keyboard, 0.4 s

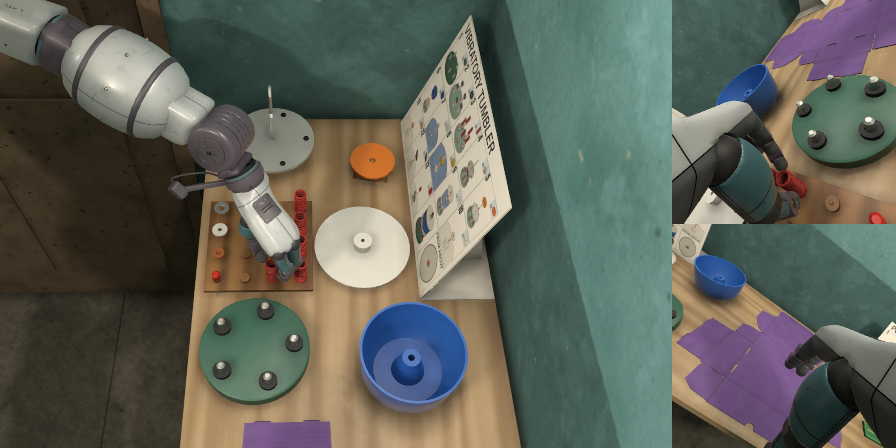R -201 892 94, 0 100 -1, 100 0 8, 119, tips 21 -14 152, 30 130 154, 6 130 154. L -74 1038 605, 1 100 0, -74 1 68, 16, tips 22 -32 153, 23 -84 154, 9 -54 93. Base. Camera 1098, 3 83 55, 100 -3 0

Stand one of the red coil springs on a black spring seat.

L> x9 thumb 0 -5 0 index 1 6 0
